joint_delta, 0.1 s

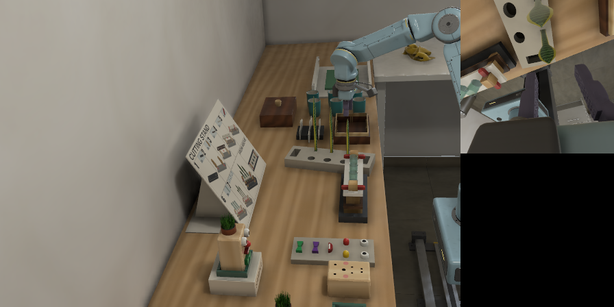R joints 74 30 55 98 -49 77 -20, 449 -290 202, 0 -1 -100, -24 -97 1, 43. Torso joints 496. Camera 439 1421 959, 22 -86 -46, -98 -19 -11

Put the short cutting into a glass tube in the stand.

R498503498500498500496500
